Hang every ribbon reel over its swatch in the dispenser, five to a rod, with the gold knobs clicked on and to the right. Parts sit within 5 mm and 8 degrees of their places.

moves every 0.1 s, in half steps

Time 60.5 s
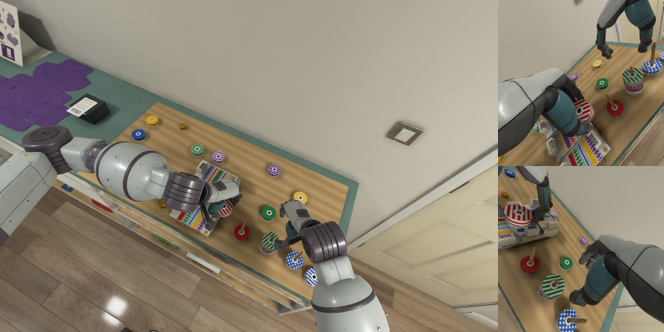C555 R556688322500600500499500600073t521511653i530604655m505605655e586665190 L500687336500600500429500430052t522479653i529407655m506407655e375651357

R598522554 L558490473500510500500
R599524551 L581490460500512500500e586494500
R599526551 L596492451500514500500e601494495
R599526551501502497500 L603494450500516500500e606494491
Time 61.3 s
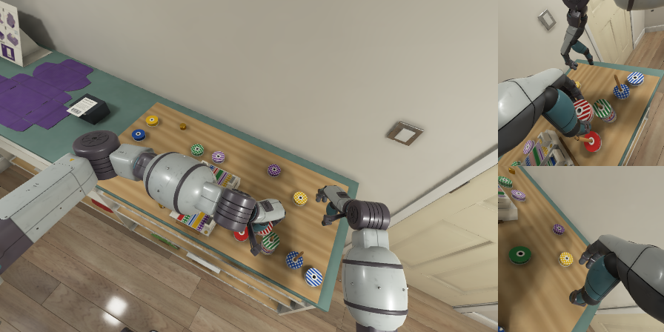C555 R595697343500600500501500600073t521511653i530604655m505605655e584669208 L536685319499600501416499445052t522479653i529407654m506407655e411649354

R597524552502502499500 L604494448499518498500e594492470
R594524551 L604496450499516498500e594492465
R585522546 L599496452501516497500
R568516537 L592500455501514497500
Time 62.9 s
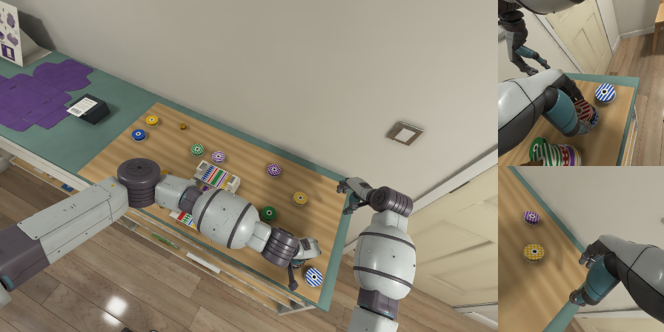C555 R619703357500600501502499600073t521511653i530604655m505605655e581668227 L568716303499600501408500462052t522479653i529407654m506407655e437660338

L500506500
hold
hold
L500502500t500492499i500504499m500503499
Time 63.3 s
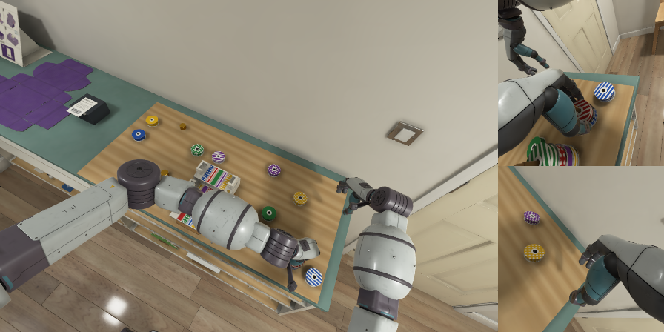C555 R619703357500600501502499600073t521511653i530604655m505605655e581668227 L568717303500600501408500462052t522479653i529407654m506407655e437661338

L500504500t500497500i500501500m500501500
Lt500501500i500499500m500499500
L500498500
L500482500t500501500i500499500m500499500
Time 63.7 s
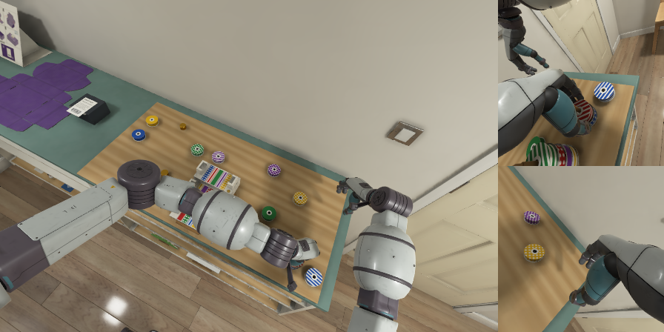C555 R619703357500600501502499600073t521511653i530604655m505605655e581668227 L568717303500600501408500462055t522481653i529406654m506406655e437661338

L500460500t500501500i500499500m500499500
L501428502t500503500i500497500m500497500
L498406501t500506500i500493500m500493500e508448516
L495394504t500508500i500491500m500491500e507440519
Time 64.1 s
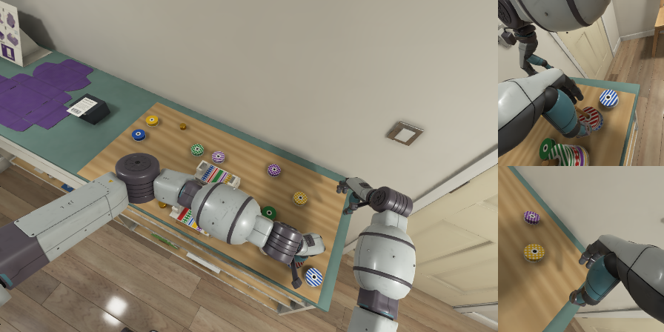C555 R619703357500600501502499600073t521511653i530604655m505605655e581668227 L568702303500600501408500462064t522485653i530401655m505401655e438655340

L491400513t500506500e498442521
L475424531498498501500t500503500i500496500
L456448553498494501500
L438474575500492500500
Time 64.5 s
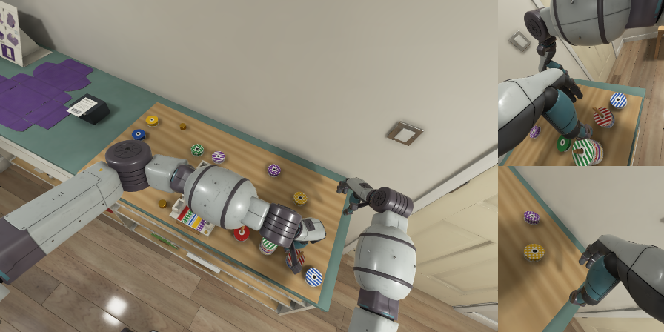C555 R620703356500600501502499600073t521511653i530604655m505605655e581668227 L562688310500600500409500459073t522489653i530396655m505396655e434647345

R495500503 L428488586500492500500e417492540
R478500499 L422498593500492500500e410494539
R456504496 L422502593501490502500e408496534
R428510491 L423508591499490503500e410502529
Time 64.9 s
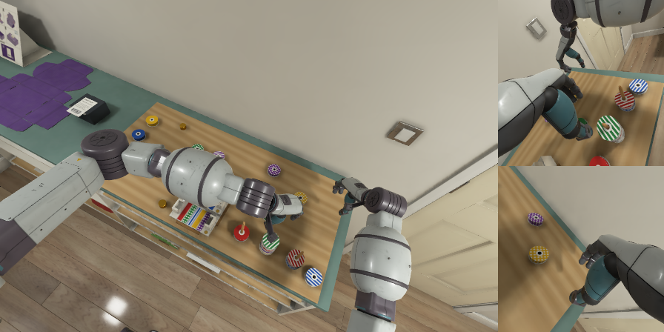C555 R614704356500600501502499600073t521511653i530604655m505605655e581669225 L546688329500600501411500454073t522489653i530396655m505396655e416646353

R407512490 L425508590498492501500e410500524
R394516490 L423510591500492500500e409502522
R392514490 L421508592501492502500e411500517
R390514491 L421508592501490502500e414500513
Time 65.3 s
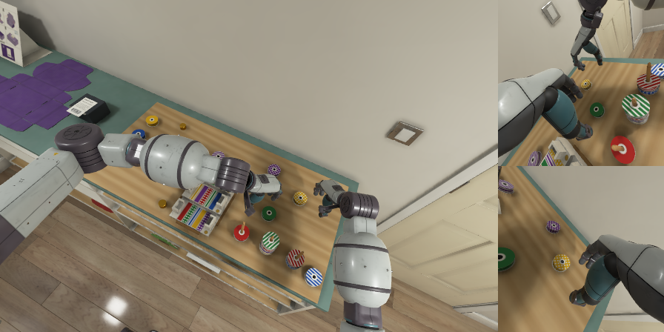C555 R593707354501600501502499600073t521511653i530604655m505605655e580674218 L530689347499600501414500449073t522489653i530396655m505396655e398646357

R392514490 L424508593500490500500e415496511
R391516489498500501500 L424510593500490500500e416498508
R392514490 L424510593500492500500e418496505
R390514491 L424508593500492500500e421496501
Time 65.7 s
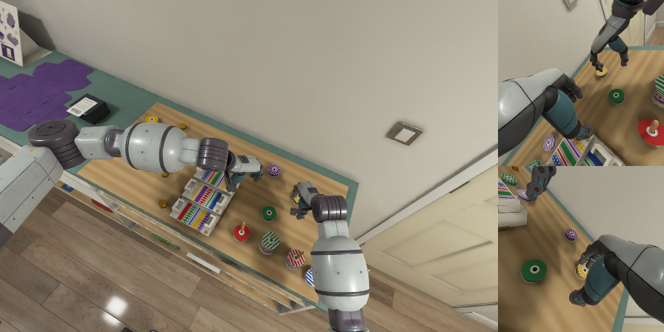C555 R571710352501600501502499600073t521511653i530604655m505605655e578679215 L515691365500600501417500444073t522489653i530396655m505396655e381646359

R392516490 L423510591500490500500e424496498
R396522489 L423508591500490500500e429496495
R405524491 L423506591501492502500e431494494
R429536493 L424508593501492502500e436494494
